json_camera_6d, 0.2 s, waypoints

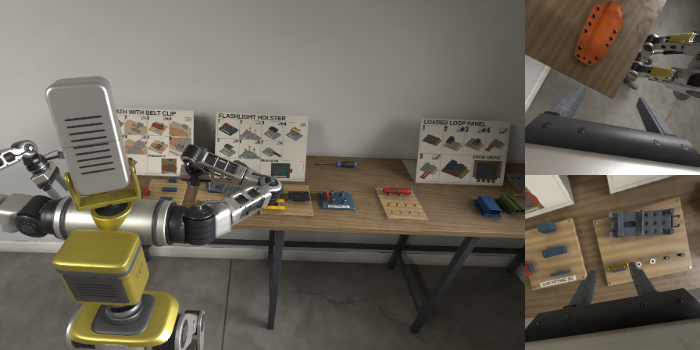R -251 46 1291, -3 55 84, 100 4 1, 58. L -758 73 1231, 34 78 54, 28 46 -84, 91. Base. Camera 916, 4 -80 -60
{"right": {"position": [-0.251, 0.046, 1.291], "rotation": [0.032, -0.837, 0.546, 0.999, 0.044, 0.008], "gripper": 0.058}, "left": {"position": [-0.758, 0.073, 1.231], "rotation": [0.899, -0.434, 0.064, 0.282, 0.459, -0.842], "gripper": 0.091}, "base": [0.000, 0.000, 0.000]}

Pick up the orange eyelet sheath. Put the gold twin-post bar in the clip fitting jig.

{"right": {"position": [-0.251, 0.046, 1.291], "rotation": [0.032, -0.837, 0.546, 0.999, 0.043, 0.008], "gripper": 0.058}, "left": {"position": [-0.755, 0.084, 1.239], "rotation": [0.886, -0.459, 0.060, 0.290, 0.450, -0.844], "gripper": 0.091}, "base": [0.000, 0.000, 0.000]}
